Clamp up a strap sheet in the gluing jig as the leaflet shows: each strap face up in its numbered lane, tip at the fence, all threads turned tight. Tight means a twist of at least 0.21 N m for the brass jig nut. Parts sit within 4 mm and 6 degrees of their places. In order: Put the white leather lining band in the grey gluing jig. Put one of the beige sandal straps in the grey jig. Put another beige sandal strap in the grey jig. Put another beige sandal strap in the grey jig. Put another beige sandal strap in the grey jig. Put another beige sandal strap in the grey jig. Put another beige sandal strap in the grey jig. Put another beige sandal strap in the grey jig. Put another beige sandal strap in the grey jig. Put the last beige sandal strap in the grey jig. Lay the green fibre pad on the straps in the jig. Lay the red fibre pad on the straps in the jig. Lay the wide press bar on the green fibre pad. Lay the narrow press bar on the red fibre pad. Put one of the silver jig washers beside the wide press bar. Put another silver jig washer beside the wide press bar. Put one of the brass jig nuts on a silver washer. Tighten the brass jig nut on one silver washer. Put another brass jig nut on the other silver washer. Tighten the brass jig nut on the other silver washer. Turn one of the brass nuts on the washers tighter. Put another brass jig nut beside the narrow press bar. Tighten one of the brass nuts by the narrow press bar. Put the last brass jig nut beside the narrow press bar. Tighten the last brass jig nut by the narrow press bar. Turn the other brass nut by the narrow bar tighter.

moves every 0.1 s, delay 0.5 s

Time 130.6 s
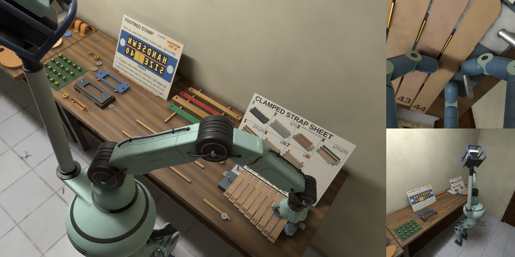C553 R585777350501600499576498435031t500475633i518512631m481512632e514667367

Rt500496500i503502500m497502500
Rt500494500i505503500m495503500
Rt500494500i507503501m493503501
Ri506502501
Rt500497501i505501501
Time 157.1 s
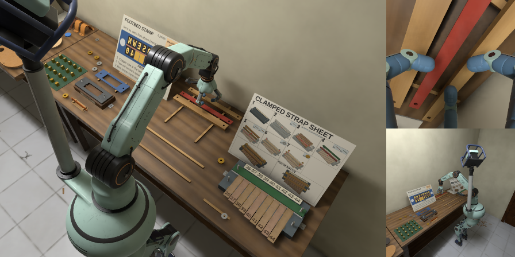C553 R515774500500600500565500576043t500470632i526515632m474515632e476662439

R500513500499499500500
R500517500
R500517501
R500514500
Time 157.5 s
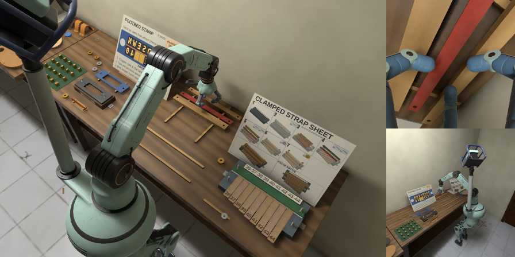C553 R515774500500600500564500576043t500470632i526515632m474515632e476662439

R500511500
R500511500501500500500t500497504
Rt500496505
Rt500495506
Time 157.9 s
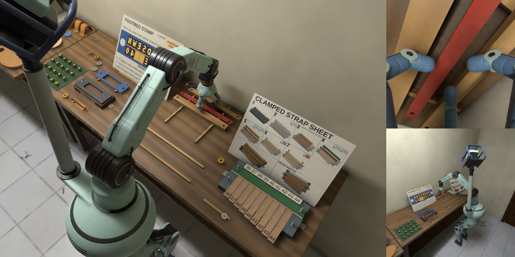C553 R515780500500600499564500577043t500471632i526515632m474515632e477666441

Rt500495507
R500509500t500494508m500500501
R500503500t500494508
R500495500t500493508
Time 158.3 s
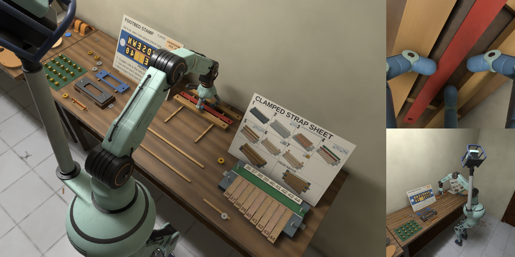C553 R515781500499600499564501577042t500473628i526515632m474515632e478667441

R500485500t500493506
R500473499
R503459497t500502497
R507458494t500504495
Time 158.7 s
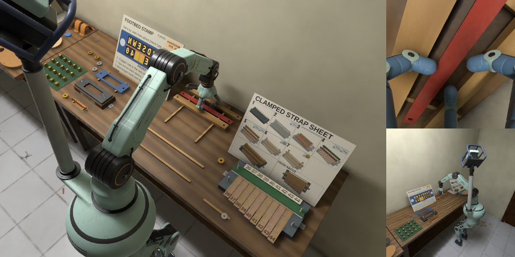C553 R515780500499600499564502577042t500472630i526515632m474515633e478666441

R511486491t500504496
R512520490t500502498
R508531494
R503523498
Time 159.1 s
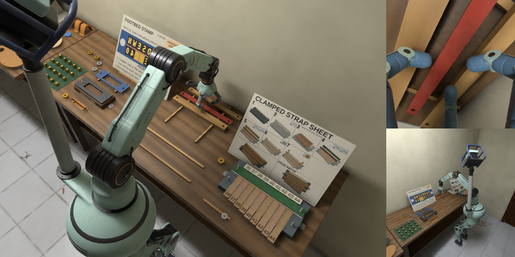C553 R515772500500600500564500577047t500465637i526515632m474515633e475659437

R500511500
hold
R500501500
hold
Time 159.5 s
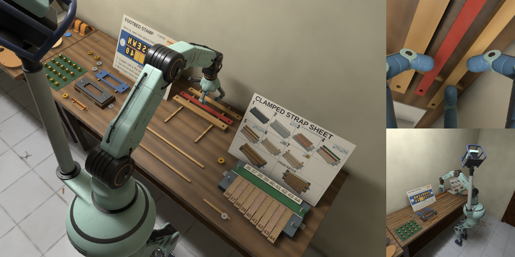C553 R519770496500600500564500577044t500470633i526515632m474515633e478660436

R500502500
R500507500
R500513500
R500516500
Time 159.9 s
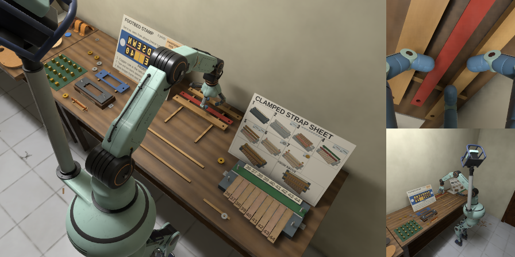C553 R520774496500600500564500577044t500470633i526515632m474515633e478662437

R500517501
R500514500
R500511500
R501511500t500498503
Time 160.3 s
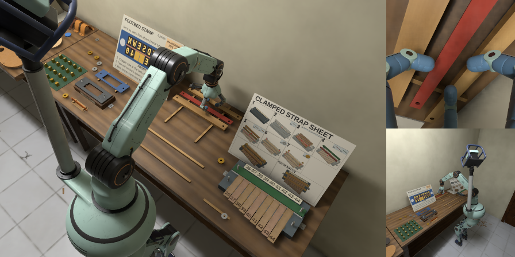C553 R520777496500600500564500577044t500470633i526515632m474515633e479663438

Rt500497504m500500499
Rt500497505
Rt500496506
R500509500m500501500
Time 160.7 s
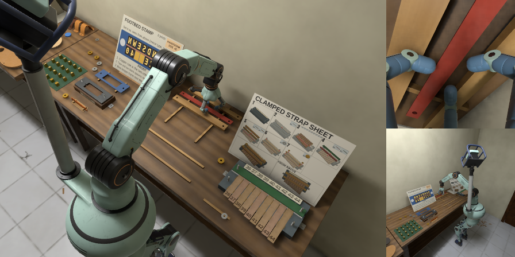C553 R520781496499600499564501577042t500472629i526515632m474515633e480666439

R500503500t500495506
R500494500t500495506
R500481500t500495505
R498467501t500499501
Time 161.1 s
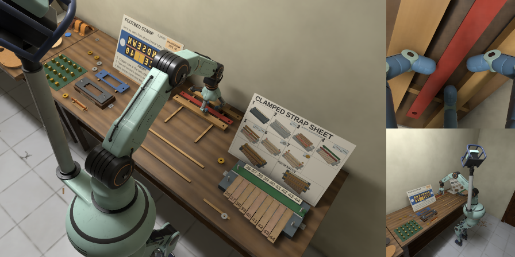C553 R520781496499600499564502577042t500472630i526515632m474514632e480666439

R491459506t500502497
R483461513
R479489518
R479520519t500501499
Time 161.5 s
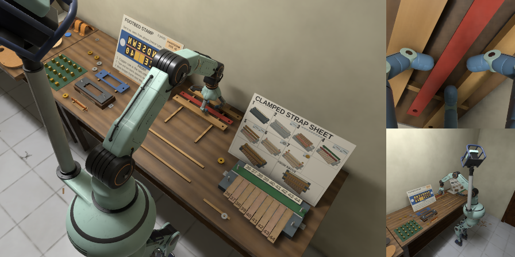C553 R520777496499600500564501577045t500468636i526515632m475515632e479664438

R487530512
R496524504
R499513500
hold
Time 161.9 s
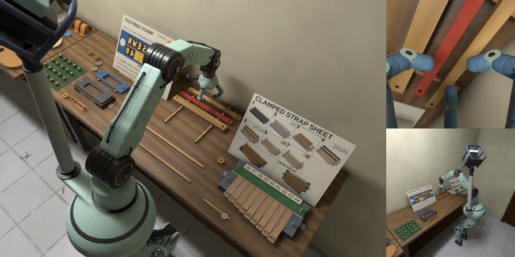C553 R514764501500600500564500577044t500470633i526515632m475515632e474657437

R500501500
hold
hold
hold
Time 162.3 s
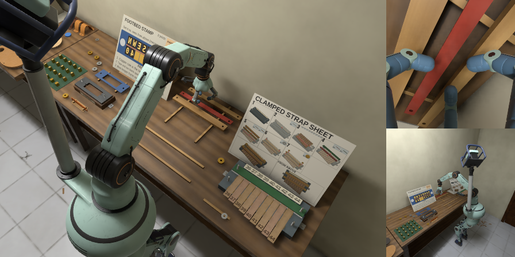C553 R510774504500600500564500577044t500470633i526515632m475515632e474663441

R500506500
R500513500
R500517500
R500517500
R500513500
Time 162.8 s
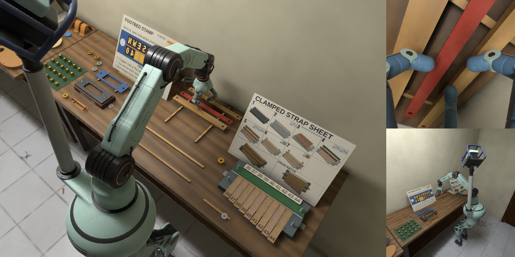C553 R510775504500600500564500577043t500470633i526515632m475515632e474663441

R500511500
R500511500
Rt500498503
Rt500497504
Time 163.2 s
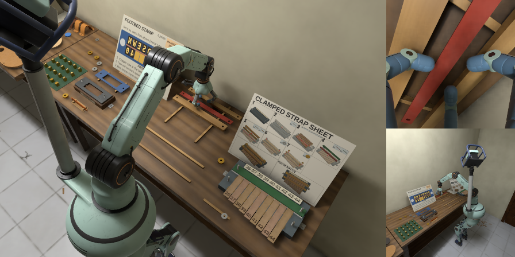C553 R510780504500600500564500577043t500470632i526515632m475515632e475666443

Rt500497505
R501508500t500497506m499500501
R501503500t500496506
R501495500t500496506
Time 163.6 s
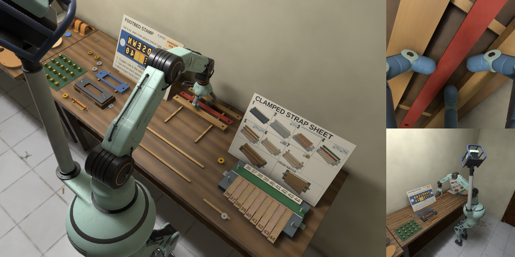C553 R510781504499600499564501577042t500472629i526515632m475515632e475667443

R500484500
R500471499
R503459497t500501498
R507457494t500502497
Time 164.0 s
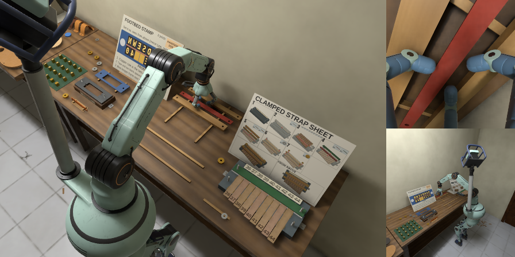C553 R510781504499600499564502577043t500471631i526515632m474515633e475667443

R511487491t500502497
R512521490
R508531494
R503523499
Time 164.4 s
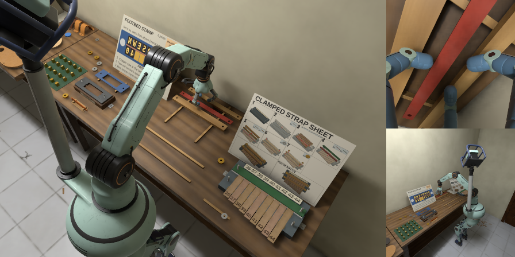C553 R510772503500600500564500577046t500468636i526515632m474515633e473660439

R500512500
hold
hold
hold
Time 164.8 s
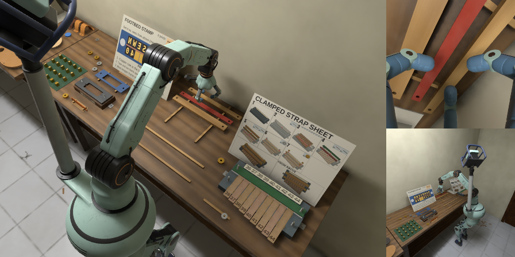C553 R515770500500600500564500577044t500470633i526515632m474515633e476661438

R500507500
R500514500
R500517500
R500517500
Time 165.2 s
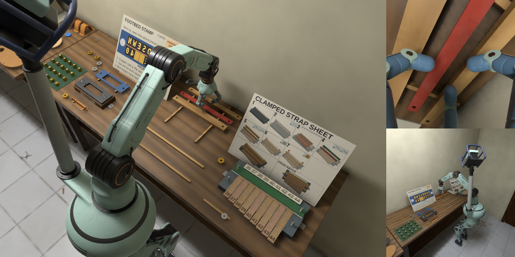C553 R515774500500600500564500577044t500470633i526515632m474515633e476662439

R500514499
R500511499
hold
Rt500497503
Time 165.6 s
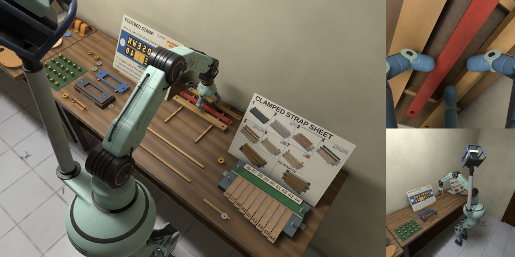C553 R515779500500600500564500577044t500470633i526515632m474515633e477665440

Rt500497504
hold
Rt500503504i495497500m506497500
Rt500504503i491495500m509495500
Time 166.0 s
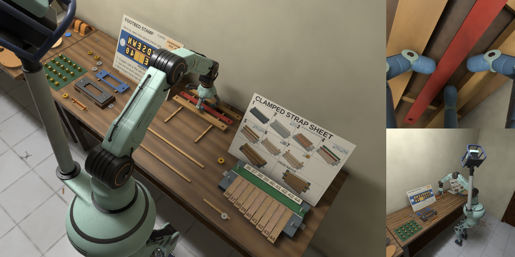C553 R515781500499600499564501577043t500472630i526515632m474515633e478667441

Rm505498499
R501510501t500503502i496498500m505497500
Ri498499500
hold
Rt500504502m502499500
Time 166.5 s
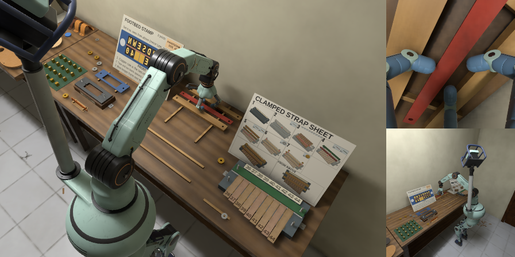C553 R515781499499600499564502577039t500473630i524514632m476514633e478667441

Rt500504502
Rt500504501
Rt500501500i497498498m503498498
Rt500501500i496498498m503498498
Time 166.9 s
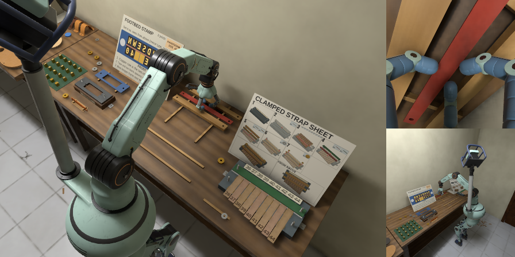C553 R515781499498600499564502577028t500475631i518510632m482510633e478667441

hold
hold
Rt500501501
Rt500503502i503501502m497502501
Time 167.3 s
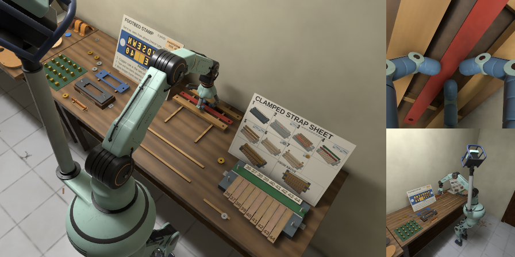C553 R515781499498600499564502577025t500478631i517510632m483510633e478667441

Rt500496503i509505502m491505502
Rt500490504i512507502m488507502
Rt500488504m491506501
Rt500488503i507504500m493505500
Rt500488504m495503500
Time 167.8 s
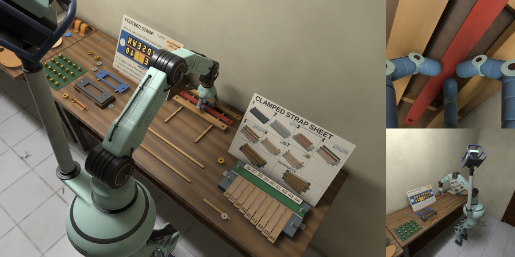C553 R515781499499600499564502577020t500479630i514508631m486508631e478667441

Rm496503500
Rt500489504
Rt500490504i499500500
Rm500501500
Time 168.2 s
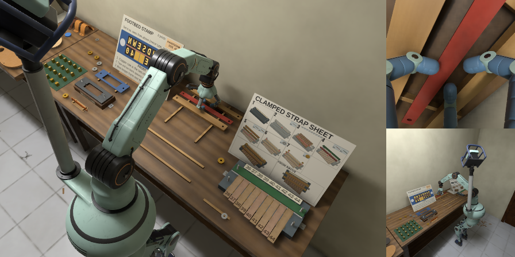C553 R515781500499600499564501577038t500475631i524514633m476514633e478667441

Rt500492504
Rt500492505m501500501
Rt500493505
R499502498t500494504m502499500
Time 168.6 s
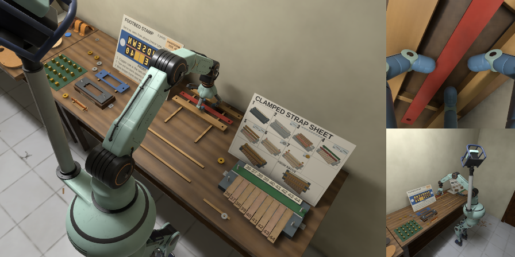C553 R515781500499600499564502577046t500470631i527516632m472516632e478667441

R498494498t500496503m502499500
R499482499
R500472500t500504499
R500475500t500506498
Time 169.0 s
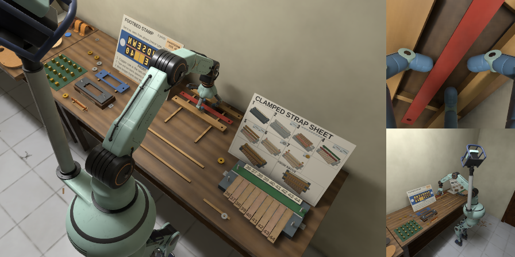C553 R515781500499600499564502577047t500468632i526515632m472516633e478667441

R500484500t500506497
R500500500
R500513500
R500513500
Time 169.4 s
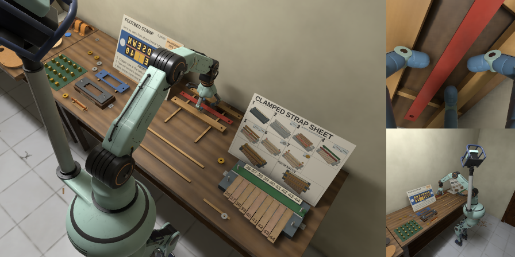C553 R515776500500600500564500577048t500464635i526515632m474515633e476662439

hold
R500501500
hold
R500501500
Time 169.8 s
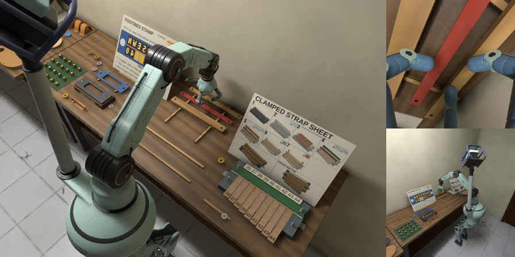C553 R515772500500600500564500577044t500470633i526515632m474515633e476661439

R500507500
R500513500
R500517500
R500518500
R500515500
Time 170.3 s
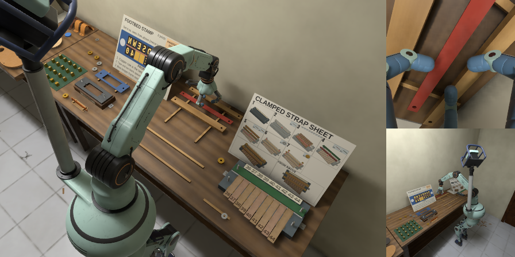C553 R515774500500600500564500577044t500470632i526515632m474515633e476662439

R501509500
R500510500500500499500t500500501
hold
hold
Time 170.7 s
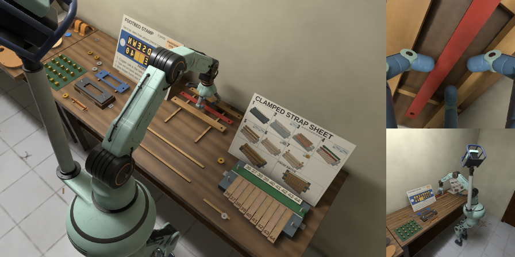C553 R515780500500600500564500577044t500470632i526515632m474515633e477666441

Rt500508501i491495500m509494500
Rt500509501i491494500
Ri496497500m505497500
Rt500504501i496498500m504498500
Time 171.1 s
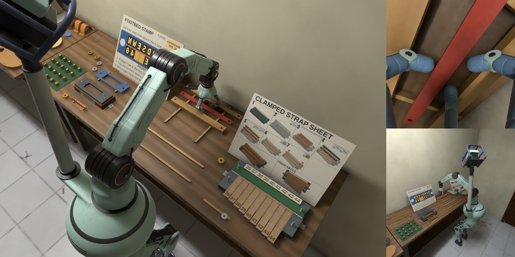C553 R515781500499600498564502577044t500470631i526515632m474515633e478667442

Rt500500502i498499500
Rt500496501i499500501m501500501
Rt500499500i497499499m503499499
Rm503498499
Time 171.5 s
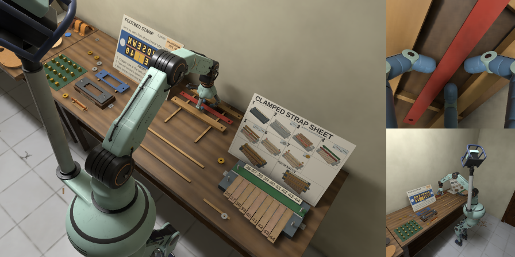C553 R515781500499600498564503577028t500477631i519511633m481511633e478668442

Ri497499500
hold
R500504500
hold
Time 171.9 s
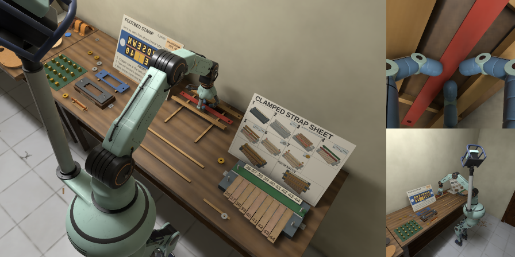C553 R515782500500600500564500577024t500480631i517510631m483509631e478667441

hold
R500499500
R500495500
R500491500t500501501i499499500m501500500
R500488499t500501502i502501502m497502502
R500485500
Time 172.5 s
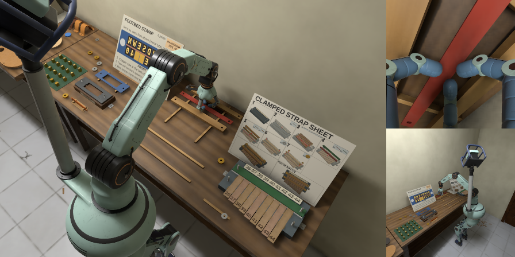C553 R515783500500600500564500577019t500480630i514508630m486508630e478667441

R500480500t500500501
R498468498m499501501
R494458494
R483462480
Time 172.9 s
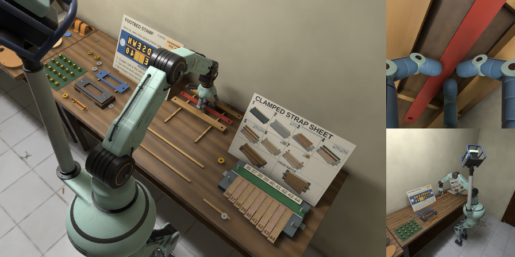C553 R515779500500600500564500577019t500480632i514508631m486508631e477665440

R473474465
R474487452499500501500
R483496445
R497500441
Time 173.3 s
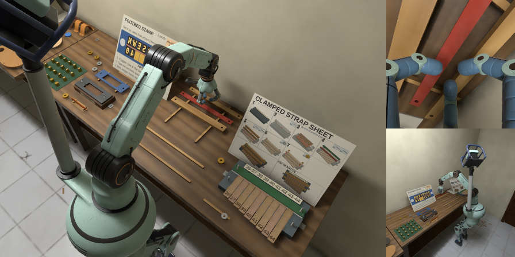C553 R514766498500600500564500577022t500480633i516509633m483510633e474656436

R510501439
R519501441
R523501443
R524500443498500501500
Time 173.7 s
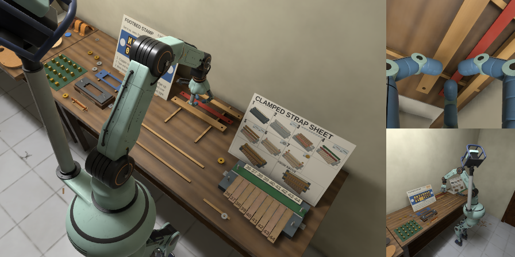C553 R504758479500600500564500577022t500480633i516509633m483510633e467640423

R525500443
R527500444
R529501444498501500500
R531501445
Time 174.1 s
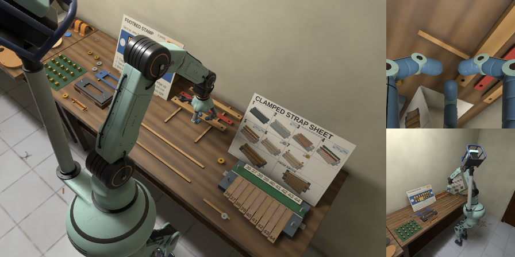C553 R511759453499600500564500577022t500480633i516509633m483510633e468633410

R532500446
R534500448
R535501449
R537501450498500500500
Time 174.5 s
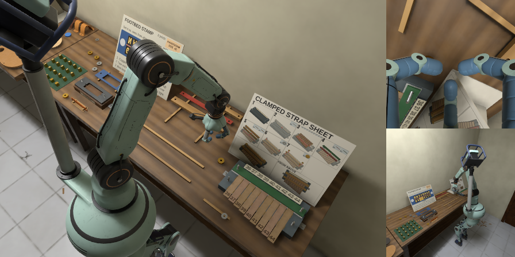C553 R522758429498600499564502577022t500480633i516509633m483510633e471631401

R539500450
R539500450
R538501451
R536504452
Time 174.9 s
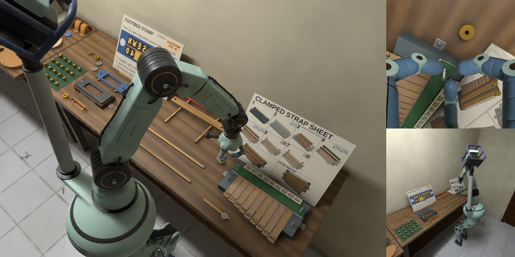C553 R537759406498600499564502576022t500480633i516509633m483510633e479633394

R533507456
R523511471
R511514486
R504510496
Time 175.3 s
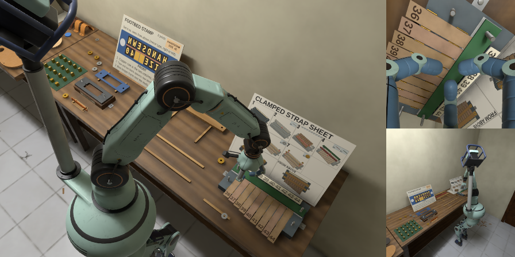C553 R553759384497600498564503576022t500480633i516509633m483510633e489638385

hold
R500500500499500500500
R500500500
hold
